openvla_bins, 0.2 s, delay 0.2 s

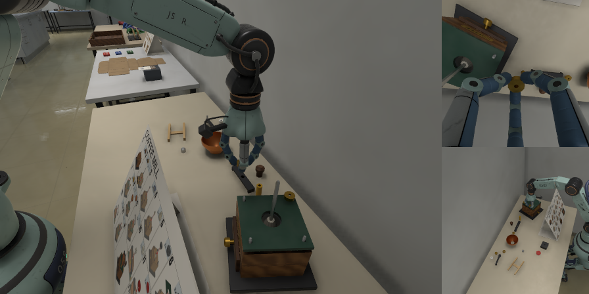R 49 37 533, 1 81 58, 1 -58 81, 19, tips 0 -15 146, 15 9 146, -17 10 146. Base. Camera 1303, -1 -82 -57

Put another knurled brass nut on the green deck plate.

128 141 102 128 83 97 7 128 128 128 128 128 128 128 128 128 128 128 128
